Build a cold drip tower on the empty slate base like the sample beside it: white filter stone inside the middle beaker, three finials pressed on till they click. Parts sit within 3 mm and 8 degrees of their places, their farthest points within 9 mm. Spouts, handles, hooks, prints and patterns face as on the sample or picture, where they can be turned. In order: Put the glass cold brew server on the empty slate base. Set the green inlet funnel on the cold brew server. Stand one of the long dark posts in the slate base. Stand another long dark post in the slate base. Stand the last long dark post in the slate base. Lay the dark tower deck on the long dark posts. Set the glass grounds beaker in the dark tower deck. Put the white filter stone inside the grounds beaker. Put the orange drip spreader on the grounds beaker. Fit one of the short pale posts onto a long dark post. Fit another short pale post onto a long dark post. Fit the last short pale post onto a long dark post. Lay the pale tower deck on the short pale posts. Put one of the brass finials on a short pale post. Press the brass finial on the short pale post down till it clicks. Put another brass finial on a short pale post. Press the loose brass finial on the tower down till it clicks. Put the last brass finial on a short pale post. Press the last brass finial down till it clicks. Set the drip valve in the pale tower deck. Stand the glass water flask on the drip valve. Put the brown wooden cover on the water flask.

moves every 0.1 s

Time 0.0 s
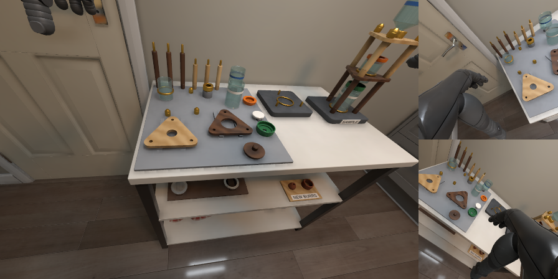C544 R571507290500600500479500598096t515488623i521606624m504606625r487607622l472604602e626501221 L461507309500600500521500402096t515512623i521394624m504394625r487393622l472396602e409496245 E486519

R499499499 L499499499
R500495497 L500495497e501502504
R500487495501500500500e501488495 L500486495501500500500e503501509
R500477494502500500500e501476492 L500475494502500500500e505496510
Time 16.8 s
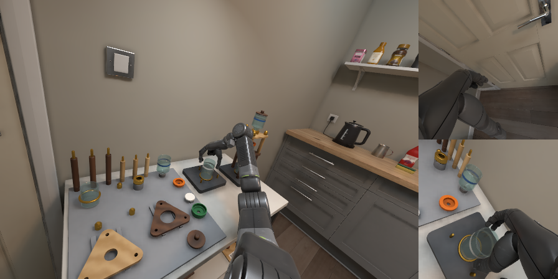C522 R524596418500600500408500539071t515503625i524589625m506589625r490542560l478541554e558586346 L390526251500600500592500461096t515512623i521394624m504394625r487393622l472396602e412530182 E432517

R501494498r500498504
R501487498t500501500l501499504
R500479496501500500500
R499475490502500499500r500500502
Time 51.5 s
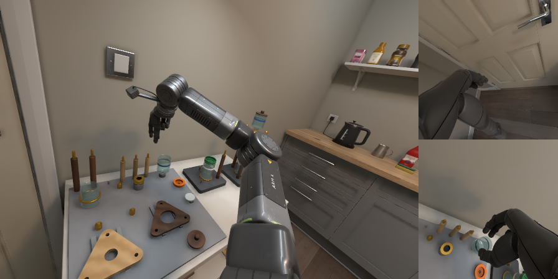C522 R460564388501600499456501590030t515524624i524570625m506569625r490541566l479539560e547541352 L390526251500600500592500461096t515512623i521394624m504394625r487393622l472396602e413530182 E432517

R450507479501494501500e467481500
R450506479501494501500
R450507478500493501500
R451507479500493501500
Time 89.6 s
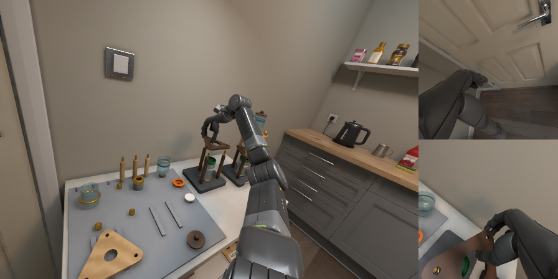C522 R516569427500600500433500574043t518519626i522578627m503576628r490541566l479539560e560559350 L390526251500600500592500461096t515512623i521394624m504394625r487393622l472396602e412530182 E432517

R501508500501500500500
hold
hold
R501502497499500497500
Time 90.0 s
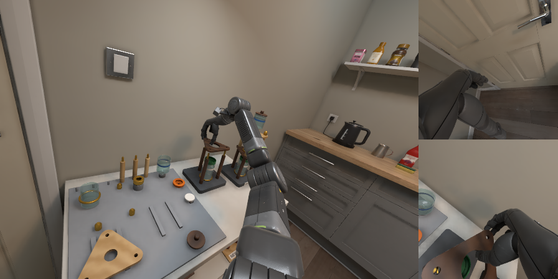C522 R516570428501600501433500574043t518519626i522578627m503576628r490541566l479539560e561561350 L390526251500600500592500461096t515512623i521394624m504394625r487393622l472396602e412530182 E432517

R501506496497500494500
R500505497497500494500
R500502498
R500501499499500499500
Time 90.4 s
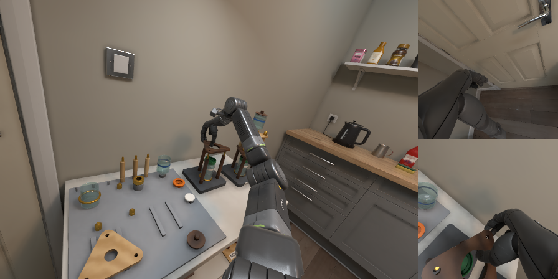C522 R517573427507600498433507574043t518519626i522578627m503576628r490541566l479539560e560559350 L390526251500600500592500461096t515512623i521394624m504394625r487393622l472396602e412530182 E432517

R501502499498500499500
R500501500
R498500500
R499499499501500500500
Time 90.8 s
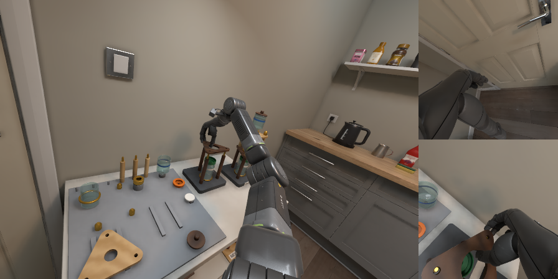C522 R516574427508600496433509574043t518519626i522578627m503576628r490541566l479539560e560558350 L390526251500600500592500461096t515512623i521394624m504394625r487393622l472396602e412530182 E432517

R500499498502500501500
R501499497504500503500
R502500497505500504500
R502499498504500503500
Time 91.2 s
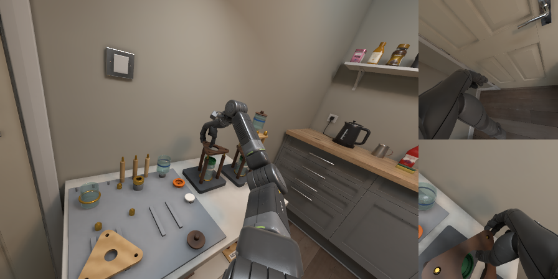C522 R516574427504600502433502574043t518519626i522578627m503576628r490541566l479539560e561563350 L390526251500600500592500461096t515512623i521394624m504394625r487393622l472396602e412530182 E432517

hold
hold
R500498498
R500500498
R500503498
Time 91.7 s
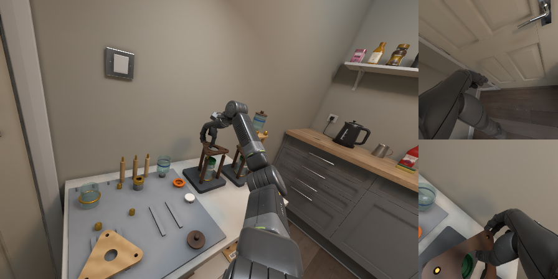C522 R516574427504600502433501574043t518519626i522578627m503576628r490541566l479539560e561564350 L390526251500600500592500461096t515512623i521394624m504394625r487393622l472396602e412530182 E432517

R500504498
R501504498
R501505498
R501505498
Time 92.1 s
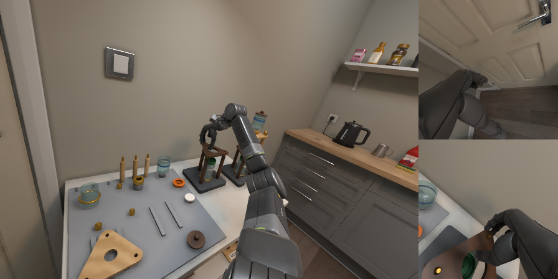C522 R516577427504600502433501574043t518519626i522578627m503576628r490541566l479539560e562566349 L390526251500600500592500461096t515512623i521394624m504394625r487393622l472396602e412530182 E432517

R500504498e502502499
R500503498e503500499
R500503498
R501503499
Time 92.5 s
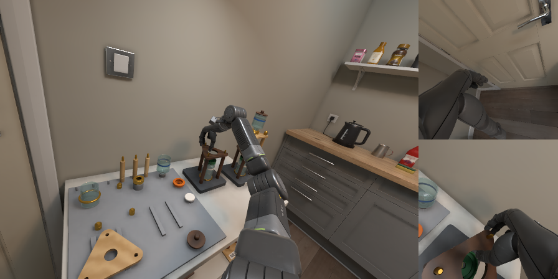C522 R516579427504600502433501574043t517519626i522578627m503576628r490541566l479539560e563567349 L390526251500600500592500461096t515512623i521394624m504394625r487393622l472396602e412530182 E432517

R501502499
hold
hold
R500501499t497504498i499488498m501489497
Rt499502499i500495499m500495499
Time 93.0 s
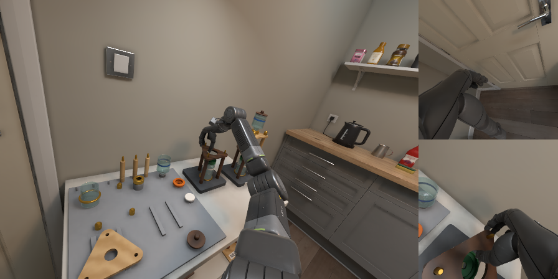C522 R516580427504600502433501574043t517518626i522577627m503576628r490541566l479539560e563567349 L390526251500600500592500461096t515512623i521394624m504394625r487393622l472396602e412530182 E432517

R501500498t500501500i500501500m500501500
Rt501503501i500504501m500503501
Rt501502500i500504500m500504500
Rt501500500i500503500m500503500
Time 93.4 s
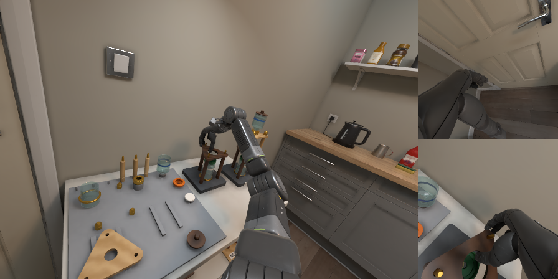C522 R516580427504600502433501574047t517516626i522580627m503578628r490541566l479539560e563568349 L390526251500600500592500461096t515512623i521394624m504394625r487393622l472396602e412530182 E432517

Rt500497500i500504500m500504500
Rt499491498i500506499m501506498
Rt498491498i501508499m502507498
Rt498495498i501504499m502503498
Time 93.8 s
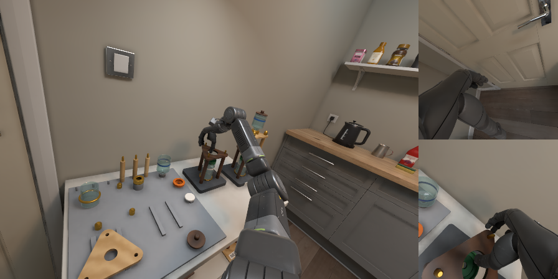C522 R516580427504600502433501574061t517510625i522586626m504584626r490541566l479539560e563568349 L390526251500600500592500461096t515512623i521394624m504394625r487393622l472396602e412530182 E432517

Ri501499499m502500499
R501492499t499501500i501496500
R500484499
R498477497
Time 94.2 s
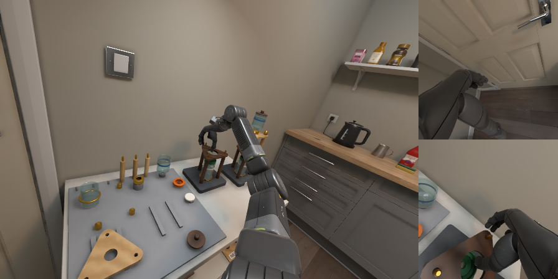C522 R516577427504600502433501574061t515509624i524585626m506585625r490541566l479539560e563566349 L390526251500600500592500461096t515512623i521394624m504394625r487393622l472396602e412530182 E432517

R496475494500501500500
R485482486500501501500
R472493475
R463503468500501500500
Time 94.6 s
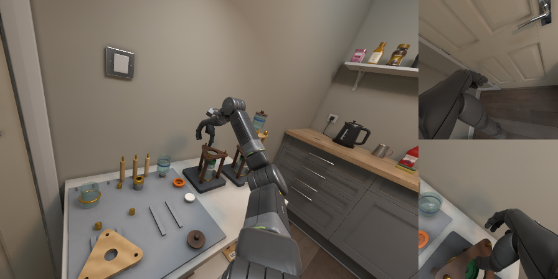C522 R510571422503600502433500574061t515509624i524584626m506584625r490541566l479539560e562564350 L390526251500600500592500461096t515512623i521394624m504394625r487393622l472396602e412530182 E432517

R459507465
R457509464499501501500
R458509464499501502500
R458510464
